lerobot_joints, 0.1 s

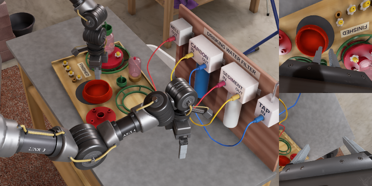R joints 46 -12 -11 61 -2 -108 18, 647 -89 239, 0 0 -100, 0 -100 0, 110. L joints 74 52 -122 85 -45 -7 109, 448 453 75, 0 1 -100, 25 97 1, 23. Torso joints 901. Camera 354 -1004 1388, 13 70 -70, 98 -18 0
{"right_j1.pos": 45.7, "right_j2.pos": -12.1, "right_j3.pos": -10.6, "right_j4.pos": 61.3, "right_j5.pos": -2.3, "right_j6.pos": -108.3, "right_j7.pos": 18.2, "right_grip.pos": 100, "left_j1.pos": 73.8, "left_j2.pos": 51.7, "left_j3.pos": -121.8, "left_j4.pos": 85.5, "left_j5.pos": -44.8, "left_j6.pos": -7.2, "left_j7.pos": 109.3, "left_grip.pos": 21, "t1.pos": 900.8}

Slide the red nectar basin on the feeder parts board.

{"right_j1.pos": 45.8, "right_j2.pos": -12.1, "right_j3.pos": -10.6, "right_j4.pos": 61.2, "right_j5.pos": -2.3, "right_j6.pos": -108.3, "right_j7.pos": 18.2, "right_grip.pos": 100, "left_j1.pos": 72.0, "left_j2.pos": 50.7, "left_j3.pos": -121.7, "left_j4.pos": 83.3, "left_j5.pos": -43.5, "left_j6.pos": -6.9, "left_j7.pos": 108.5, "left_grip.pos": 21, "t1.pos": 900.8}
